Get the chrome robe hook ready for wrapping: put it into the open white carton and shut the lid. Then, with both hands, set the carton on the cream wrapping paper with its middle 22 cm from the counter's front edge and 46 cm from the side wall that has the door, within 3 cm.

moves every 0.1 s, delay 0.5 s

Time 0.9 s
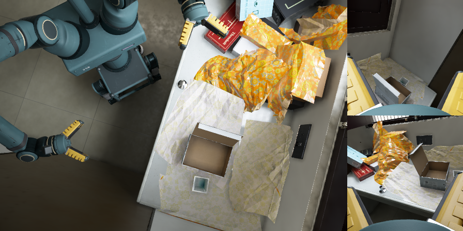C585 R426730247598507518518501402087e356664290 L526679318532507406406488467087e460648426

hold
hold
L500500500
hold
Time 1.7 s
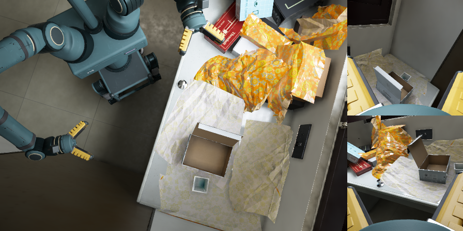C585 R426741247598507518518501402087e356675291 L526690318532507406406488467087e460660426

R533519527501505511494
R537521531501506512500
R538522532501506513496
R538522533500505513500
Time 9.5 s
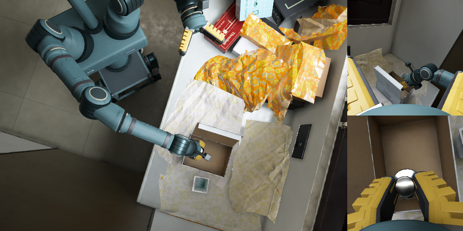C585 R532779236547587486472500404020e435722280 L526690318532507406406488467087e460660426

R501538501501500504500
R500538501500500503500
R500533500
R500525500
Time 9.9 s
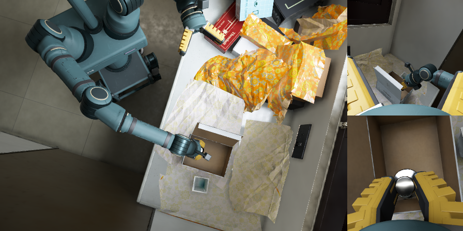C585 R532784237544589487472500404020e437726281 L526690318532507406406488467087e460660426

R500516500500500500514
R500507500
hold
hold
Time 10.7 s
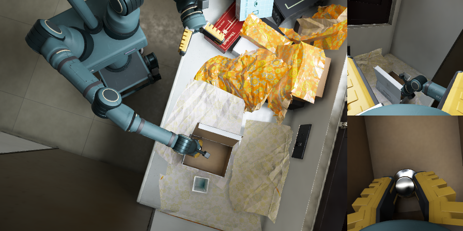C585 R532803237540591488472500404021e441739282 L526690318532507406406488467087e460660426

hold
R500487499500500499500e498487500 L502510494502500500495
R499474499499500497500e494475496 L504521488505501501486
R500460497499500496500 L507533480508502501500
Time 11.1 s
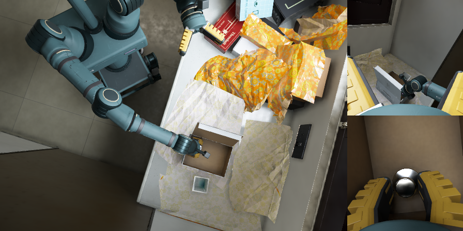C585 R532804237540591488472500404032e441739282 L526690318532507406406488467087e460660426

R498459496498500496492 L508540476510502501480
R493460485494497494500 L509544473511502501500
R486471473490494492485 L509547473512502502489
R480484463488491491500 L510547472512502502500
R480492460486490491490 L510546472512502501489
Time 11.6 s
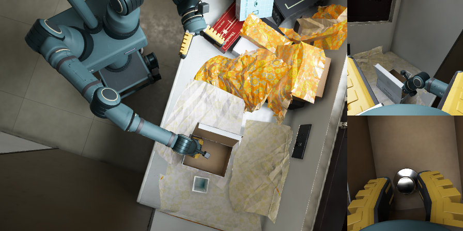C585 R532797237543590487472500404032e438731281 L527696315531512406406489468075e465658421

R478496458485490492500 L510547473512502501500
R479496459485490492495 L509546473511502501488
R478495458485490491500 L509547472511502502500
R481497462487491492495 L509547472511502502488
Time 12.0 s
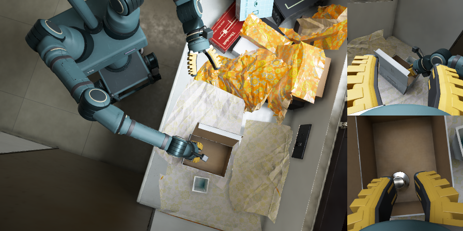C585 R529783229551584481476493403019e429722276 L531714304528527408405492469054e479657407

R484497469489493493500 L510547473512502501500
R490498480493495495500 L510546474512502501488
R495499490496497498500 L509545474512502501500
L509545474511502501493
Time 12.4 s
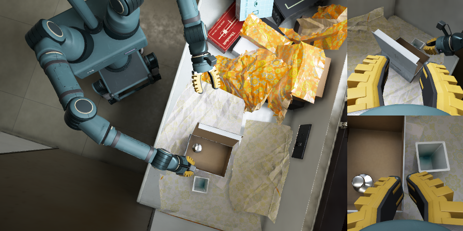C585 R520780213564572474489475404004e418726267 L535733292524542413404495471034e495661392

L509544474511502501500
L509541476510501502493
R500500500 L507531482508501501500
L505522488505501500500
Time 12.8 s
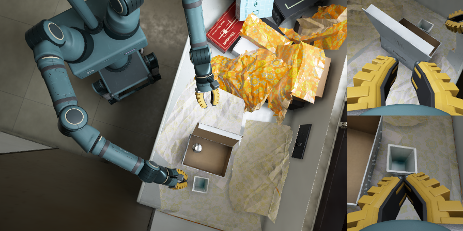C585 R514779201573562471495463407000e411732264 L539752281520556420404498474014e507669376

L503510494502500500500
L500503498501500500500
hold
hold
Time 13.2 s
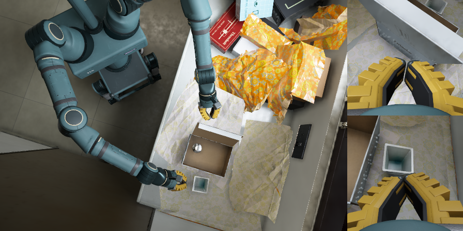C585 R514779201572562471495462408000e412732264 L543770271517568429403499476000e514679362

L498495491
L494491480
L490488470501500501500
L490488466502500501500
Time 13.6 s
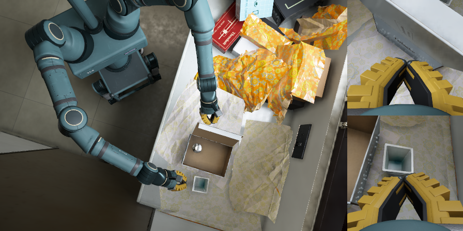C585 R514779201572562471495462408000e412732264 L544774268517571431403500477000e515681360

L489494462503500501500
L489502462504500501500
L488511462505500501500e492517465
L490518466505500501500e492519465
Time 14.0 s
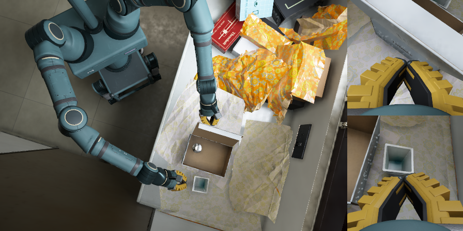C585 R514779201572562471495462408000e412732264 L542771263517571431403500477000e514682356

L491525471505500501500e494523468
L493529476505500501500e497526472
L495527483505500501500e498523478
L496520490504500500518e499516485
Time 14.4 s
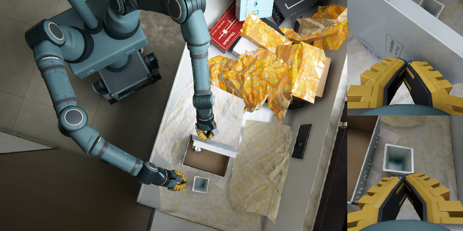C585 R514779201572562471495462408000e412732264 L538770248515574435403500477000e512687345

L500503503
L504489514500501500540
L509487523500507500500
L511494527501513500540
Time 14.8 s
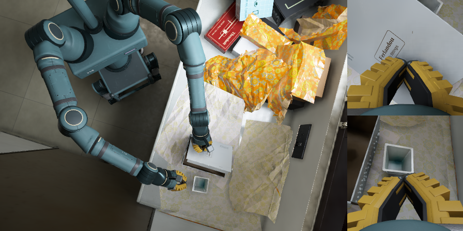C585 R514779201572562471495462408000e412732264 L535780236514579441403500477000e511697334

L513501528501517500530
L512504527500519501529
L512505526500519501500
L511507526500519500514
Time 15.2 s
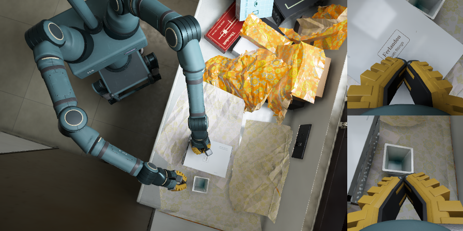C585 R514779201572562471495462408000e412732264 L535781238513581443402500478013e514696338

R500500500 L510513522501519500500
R501501500 L509522519501517500500
R509504503500498499500 L505532509500511501500
R518508506501497498500 L501539500
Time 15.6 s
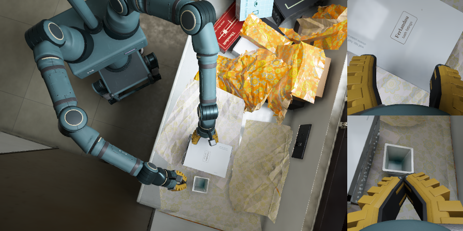C585 R514779201572562471495462408000e412732264 L539781250499581442400500502073e528702353

R525511508501496498500 L498541494
R527512509501495498500 L497540493
R524510508501496498500 L498532494
R519508506501497499500 L498524496
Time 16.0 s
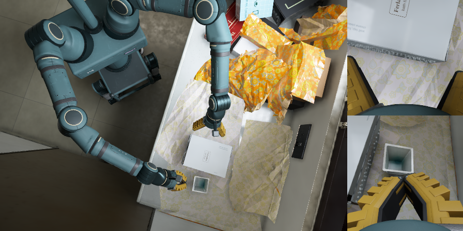C585 R515779201573562471495462408000e412733264 L543787258485582445403500526086e537714361

R510505503 L500512497500500499500
R504502502
hold
hold
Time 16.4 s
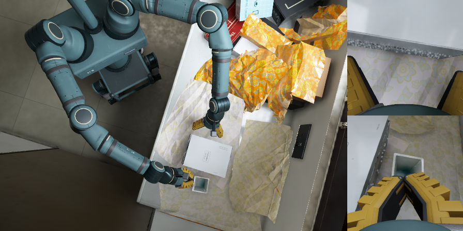C585 R525784204576561477500464407000e423743268 L543804256483582445404500528086e539725356

R502500504 L499500496
R502500508 L497500492
R502500509 L496499490
R501500507 L498499493
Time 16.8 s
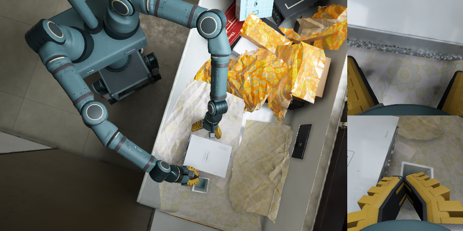C585 R528786206577560478502464407000e427746271 L543808255484582445404500528086e539727355

R502499505 L499498494
R501499504 L499496495
R501498504 L498491494
R502496504 L498486495
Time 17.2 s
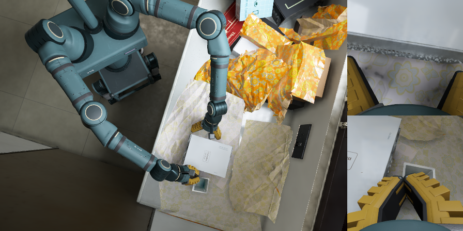C585 R529786208577560478502464407000e425744270 L542808253484582445404500528086e538728353

R502495504 L498483495
R503497505 L498482495
R503500505 L498482495
L498484495
